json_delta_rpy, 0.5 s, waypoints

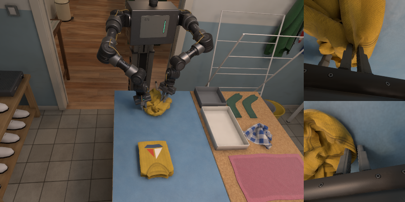R 558 -165 839, -1 21 -98, 3 -98 -21, 15. L 555 -26 886, 19 -25 -95, 81 59 1, 12. Base. Camera 1533 -527 1889, -67 29 -68, 29 95 11

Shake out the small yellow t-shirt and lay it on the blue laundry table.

{"right": {"position": {"x": 0.1, "y": -0.7, "z": 0.4}, "rotation": {"roll": -0.2, "pitch": -0.1, "yaw": 0.4}, "grip": 0.06}, "left": {"position": {"x": 0.0, "y": 0.2, "z": 0.4}, "rotation": {"roll": 0.1, "pitch": 0.6, "yaw": -0.1}, "grip": 0.05}}
